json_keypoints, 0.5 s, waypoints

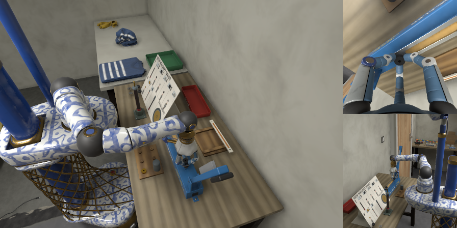R 487 -308 865, 0 -1 -100, 90 45 -1, 19, tips 0 -19 146, 15 9 145, -15 8 146. Base. Camera 292 -780 1642, 20 69 -69, 95 -30 -2
{"arm": {"points": [487.2, -307.5, 985.4, 469.2, -317.2, 865.6, 504.3, -299.8, 865.3], "thumb": [0.0, -18.5, 145.5], "index": [15.0, 9.0, 145.2], "middle": [-14.9, 7.8, 145.8]}, "base": [0.0, 0.0, 0.000]}

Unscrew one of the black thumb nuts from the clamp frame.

{"arm": {"points": [486.7, -307.5, 986.0, 486.2, -320.9, 866.2, 487.0, -296.6, 865.9], "thumb": [0.0, -7.7, 140.6], "index": [0.5, 0.3, 136.5], "middle": [1.6, -0.6, 136.6]}}
